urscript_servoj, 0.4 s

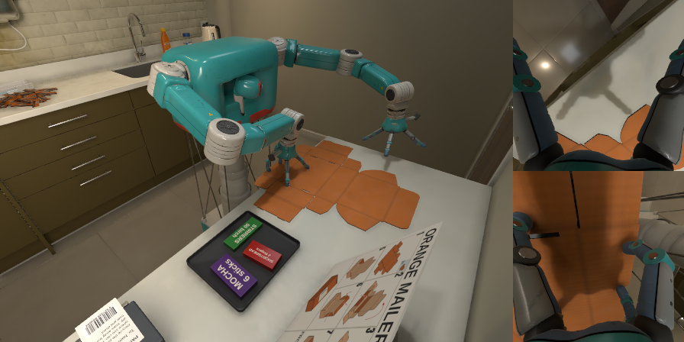R joints 73 25 -81 105 80 -83 -43, 324 -33 807, -14 0 -99, -71 69 10, 126, tips 0 -95 107, 50 0 121, 0 50 122, -97 0 107. L joints 72 48 -71 67 -100 76 41, 602 312 853, 13 3 -99, 98 13 14, 126, tips 0 105 99, 104 0 100, 0 -104 100, -104 0 100. Torso joints 419. Base. Camera 795 -690 1377, -55 60 -58, 75 66 -3
servoj([1.2763, 0.4446, -1.4130, 1.8273, 1.3985, -1.4413, -0.7521]) # right
rq_move(0) # right
set_thumb([0.000, -0.095, 0.107]) # right
set_index([0.050, 0.000, 0.121]) # right
set_middle([0.000, 0.050, 0.122]) # right
set_ring([-0.097, 0.000, 0.107]) # right
servoj([1.2636, 0.8437, -1.2417, 1.1649, -1.7420, 1.3298, 0.7128]) # left
rq_move(0) # left
set_thumb([0.000, 0.105, 0.099]) # left
set_index([0.104, 0.000, 0.100]) # left
set_middle([0.000, -0.104, 0.100]) # left
set_ring([-0.104, 0.000, 0.100]) # left
set_torso([0.419])
set_base([0.000, 0.000, 0.0000])

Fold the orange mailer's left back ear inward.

servoj([1.2886, 0.4320, -1.4069, 1.8085, 1.4200, -1.4545, -0.7827]) # right
set_thumb([0.000, -0.093, 0.108]) # right
set_index([0.052, 0.000, 0.123]) # right
set_middle([0.000, 0.052, 0.123]) # right
set_ring([-0.095, 0.000, 0.109]) # right
servoj([1.2296, 0.8735, -1.2202, 1.1718, -1.7048, 1.3082, 0.6679]) # left
set_index([0.105, 0.000, 0.099]) # left
set_middle([0.000, -0.105, 0.099]) # left
set_ring([-0.105, 0.000, 0.099]) # left
